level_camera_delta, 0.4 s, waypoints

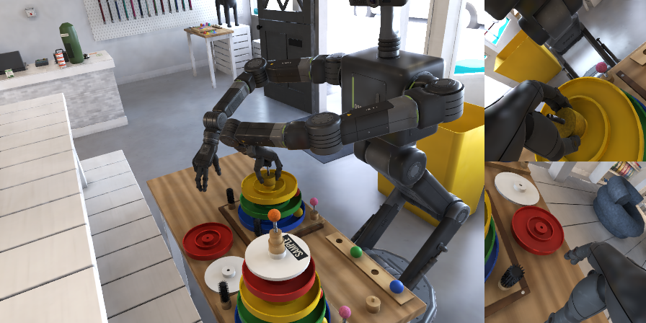R -190 713 1183, 0 100 0, -48 0 -88, 96, tips 15 -11 123, 24 105 125, 6 105 126, -10 40 66, -21 39 60. L 22 676 1106, 0 100 1, -93 1 -37, 36, tips 16 -21 124, 24 -72 126, 6 -73 125, -10 -42 56, -22 -42 51. Base. Camera 845, -5 48 88, 99 10 0

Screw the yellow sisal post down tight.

R500500500500500500500t500499500i500499500m500500500r500500499l500500499 L500500500499501500486t500496499i499502499m500502500r500500500l501501501 B500500500
